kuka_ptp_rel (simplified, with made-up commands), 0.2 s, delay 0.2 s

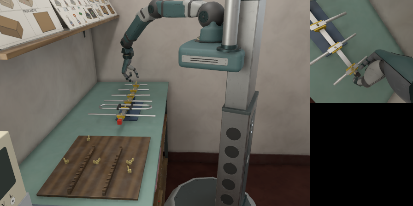R joints 21 80 51 49 -53, 617 -231 122, -51 -32 -80, 68 43 -60, 18, tips 15 24 124, 15 70 125, 7 43 75. Torso joints 792. Base. Camera -258 1147 623, 43 -82 -39, -89 -46 -3

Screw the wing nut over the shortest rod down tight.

PTP_REL {A1 0.01, A2 -0.05, A3 0.09, A4 -0.05, A5 -0.01}
GRIP(7.1)
SET_thumb({thumb_x 12.0, thumb_y 9.1, thumb_z -0.4})
SET_index({index_x 4.9, index_y -10.4, index_z -2.3})
